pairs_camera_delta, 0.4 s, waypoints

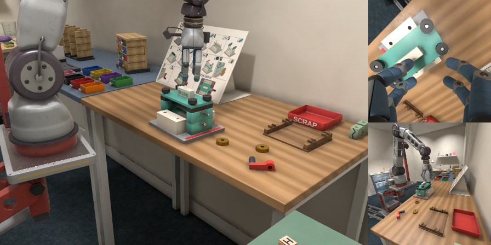R 20 -156 1136, -5 90 43, -4 -44 90, 52, tips 18 -34 147, 18 34 146, -18 32 146, -18 -32 146. Base. Camera 1279, 0 -92 -38

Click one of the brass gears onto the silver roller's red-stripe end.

position x=+44 y=+43 z=-67 rotation rx=+7.9 ry=+18.9 rz=+23.9 grip=+1 thumb thumb_x=+0 thumb_y=+0 thumb_z=+0 index index_x=+0 index_y=+0 index_z=+0 middle middle_x=+0 middle_y=+2 middle_z=+0 ring ring_x=+0 ring_y=-2 ring_z=+0 | base forward=+0 left=+0 turn_left=+0.0
